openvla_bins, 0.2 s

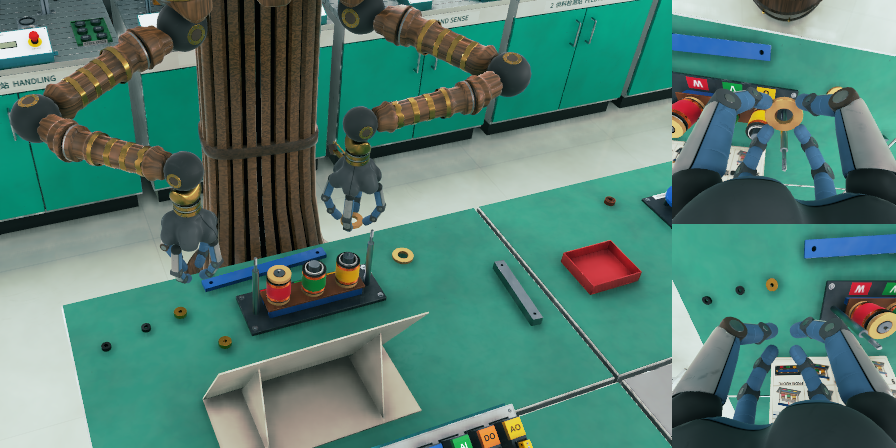R -328 103 1804, -5 75 66, 92 29 -25, 32, tips 0 -26 179, 26 0 178, 0 26 178, -26 0 178. L 42 -20 2016, -5 76 65, 23 -63 74, 53, tips 0 36 179, 36 0 179, 0 -37 179, -36 0 179. Base. Camera 1478, 6 -76 -65

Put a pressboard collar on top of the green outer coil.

97 149 132 128 128 128 43 128 128 128 128 128 128 128 128 128 128 128 128 99 141 106 129 134 133 50 128 128 128 128 128 128 128 128 128 128 128 128 128 128 128
